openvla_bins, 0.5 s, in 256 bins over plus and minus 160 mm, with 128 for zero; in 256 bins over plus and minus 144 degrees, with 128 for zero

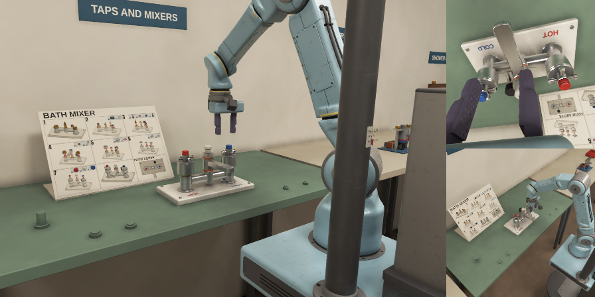R -10 -55 1059, -1 98 21, -82 11 -56, 44. Base. Camera 397, 1 -98 -21

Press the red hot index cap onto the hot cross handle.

128 115 123 128 128 128 154 128 128 128
